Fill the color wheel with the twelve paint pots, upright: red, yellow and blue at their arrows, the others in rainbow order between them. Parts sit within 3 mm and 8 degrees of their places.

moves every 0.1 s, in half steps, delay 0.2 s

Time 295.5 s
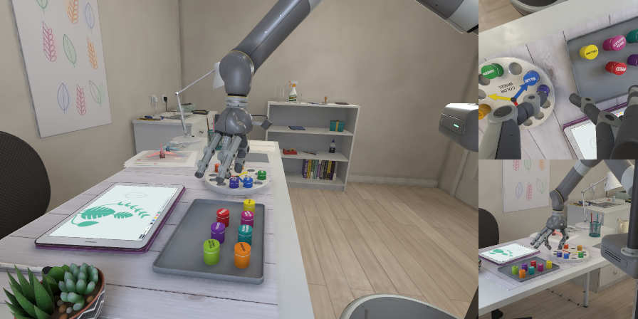C517 R496555411497600495452494412041t500466676i530624658m500531678r470623658e572421407

R490500402500530500500
R491500400498530499500e489498429
R490500402500530500500e489500429
R490504404500530500500e490506433
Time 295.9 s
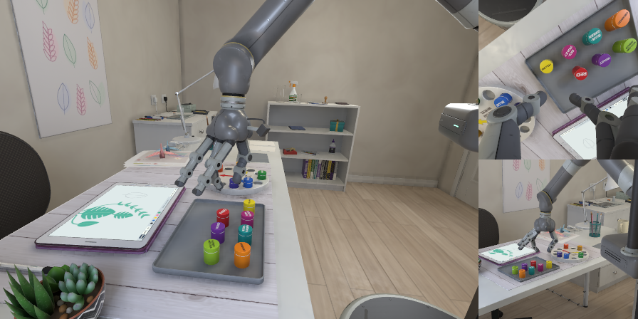C517 R494555389496600496432495426042t500466676i530624658m500531678r470624657e570419393

R490510413500528500500
R492514426500524500500
R495516441500518500500
R496516458500512500500
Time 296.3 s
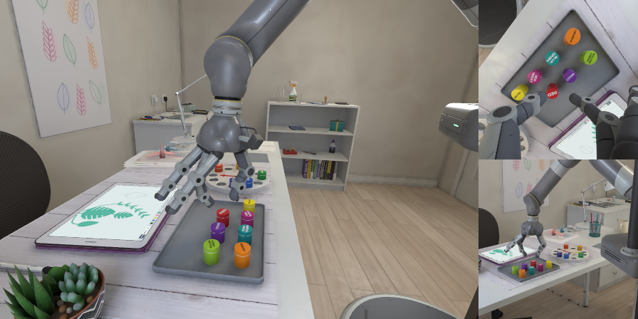C517 R491556368496600497418495444042t500466676i530624657m500531678r470624657e567420378

R498512477500506500500
R499508487
R499506496498502501500
hold
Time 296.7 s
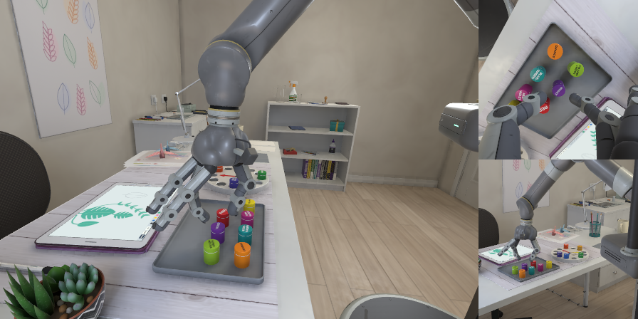C517 R490559360496600498413495451042t500466676i530624657m500531678r470624657e566423371

R502500501500500500500
hold
R500500500
hold
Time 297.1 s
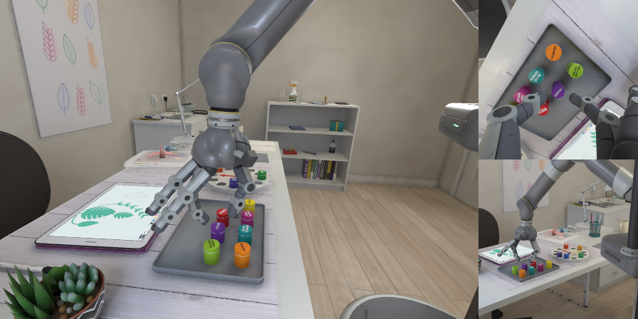C517 R490560360496600497413495451042t500466676i530624657m500531678r470624657e565424371

R500506500
R500518500
R500528500
R500532500
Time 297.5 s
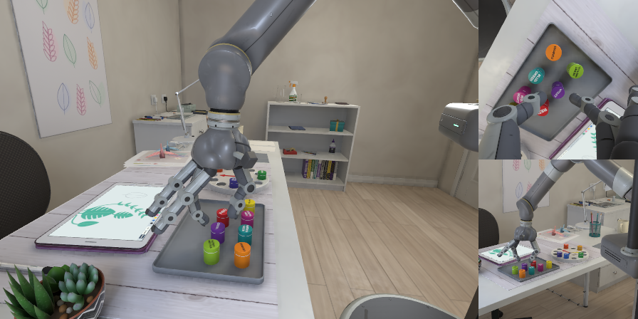C517 R490561360496600497413495451042t500466676i530624657m500531678r470625657e565424371

R500526500t500502500m500496499
R500516500t500506499i500497503m500490498r500496503
R502510501t500502499i500500499m500496499r500500501
Rt500501500i500501499m500501500
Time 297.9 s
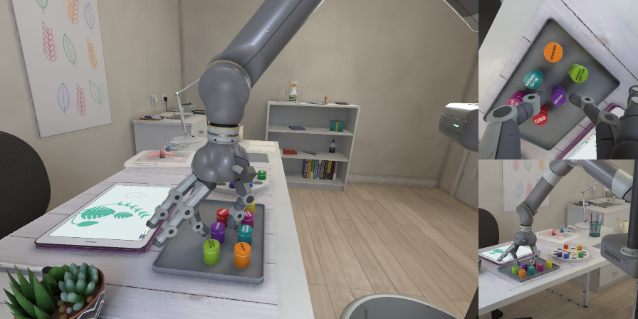C517 R490567360496600497413495451039t500467676i530624657m500530678r470624657e563428370

Rm500504501
Rr500501499
Rt500504500m500496500
Rm500495500
Rt500505500
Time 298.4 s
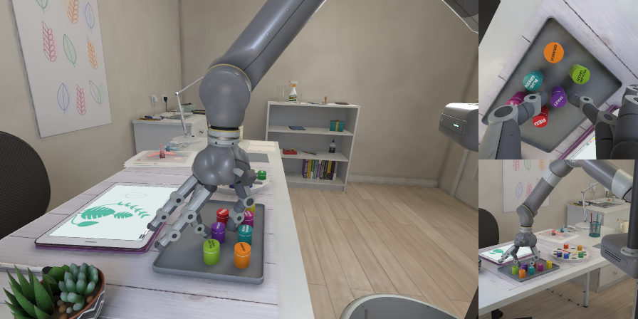C517 R490568360496600497413495451036t500469676i530622660m500528678r470624657e562429370

Rt500504500m500496500
Rt500499500m500499500
Rt500504499i500501499m500492498r500497503
Rt500509497i500497502m500485495r500493506
Rt500513495i500493505m500480492r500493506
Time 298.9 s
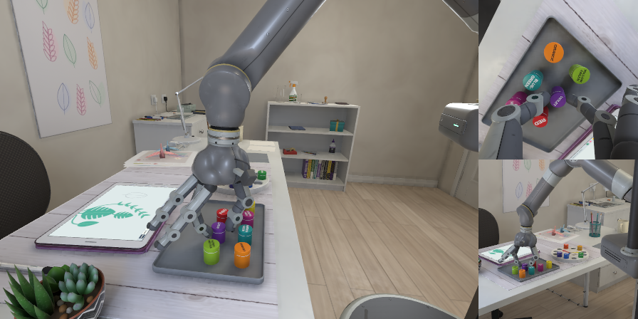C517 R490568360496600497413495451028t500473676i530622659m500524678r470625657e562428370

R500492500i500492506m500482493r500492506
R500478500t500514496i500495504m500481493r500492506
R500460506t500513496i500498501r500492506
R500442515r500492505
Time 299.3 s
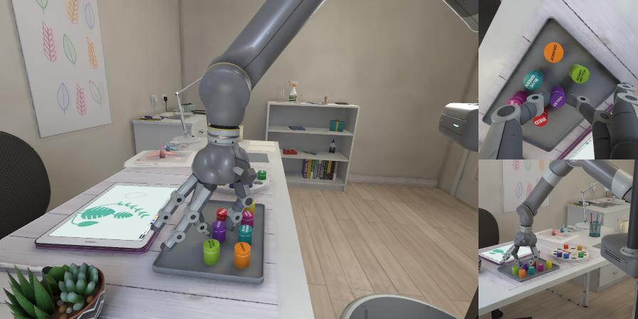C517 R490567360496600497413495451024t500474675i530610669m500521677r470617663e562428371

R498440539i500499500r500492505
R495454573i500495503r500492505
R493474597i500493504r500492505
R493488608i500493504r500492505
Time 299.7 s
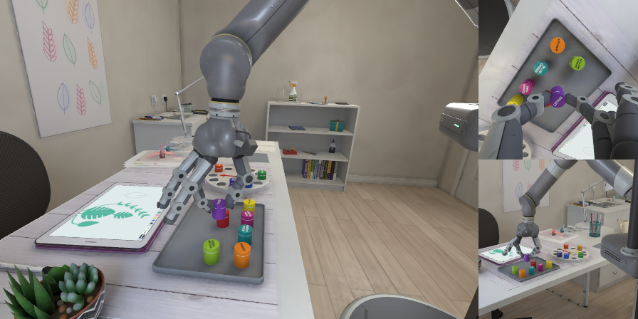C517 R490555366495600497413494451024t500474675i530608670m500521677r470607670e567421373

R493498606500502500500
R495500606i500496502
R495500608
R493500608
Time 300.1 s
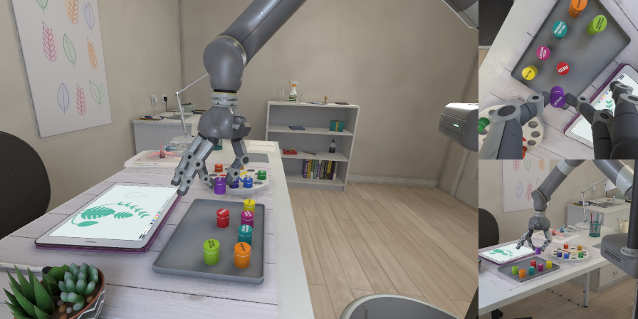C517 R489553389495600497413495452024t500474675i530601674m500521677r470599675e568420385

R492502601i500497501r500500499
R494506596500502500500
R495510583
R495512567i500497501r500497501
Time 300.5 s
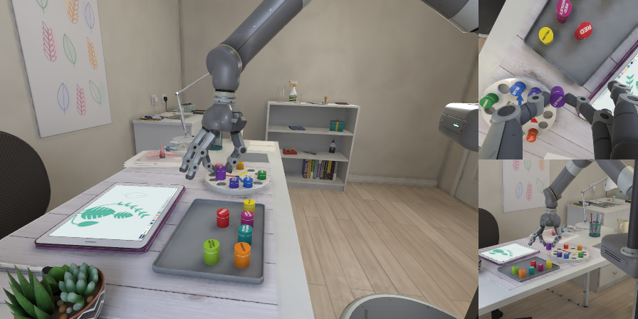C517 R487553413495600497412495452024t500474675i530598675m500521677r470597675e567423398

R498512547502500501500
R499510529
R498508514
R499506504
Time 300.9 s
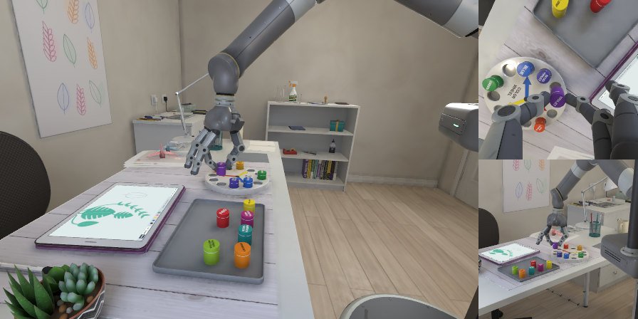C517 R487556426496600497412495452024t500474675i530595676m500521677r470595676e567428406

hold
hold
R500500500
hold
hold
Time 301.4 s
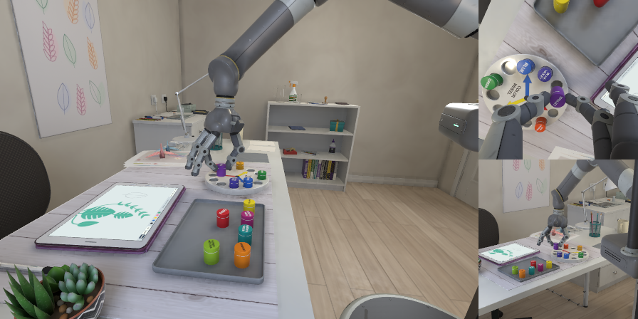C517 R487557427495600498412495452024t500474675i530594676m500521677r470595676e566429407

R501518498
R501536496
R501538498
R500530500
R500522500
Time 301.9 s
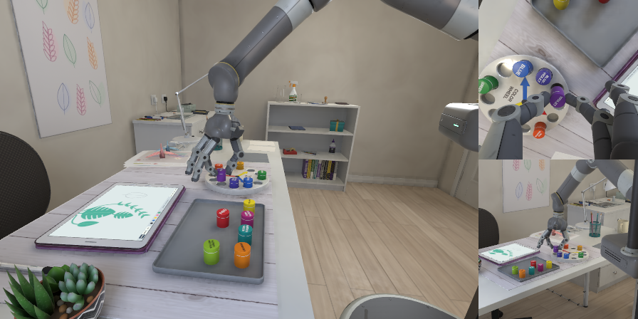C517 R487562427496600498412495453024t500474675i530594676m500521677r470595676e565431407

R500518500
R500508500
hold
hold
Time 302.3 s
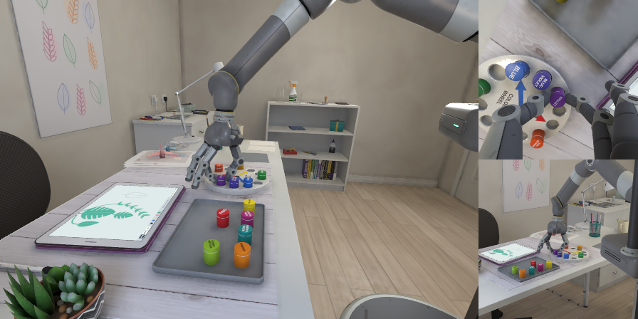C517 R486567427496600498412495453024t500474675i530594676m500521677r470595676e563435407

Rt500506498m500490497
Rt500499500m500499500
Rt500498500m500501500
Rt500497500m500503500
hold
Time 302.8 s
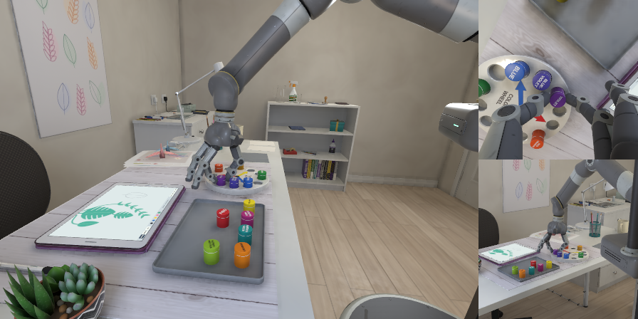C517 R487567427495600498412495452025t500474675i530594676m500522678r470595676e563435408

Rt500498500
Rt500499500i500506497m500503500r500505497
Ri500516491r500516492
R500492500t500496500i500517491m500506500r500517491
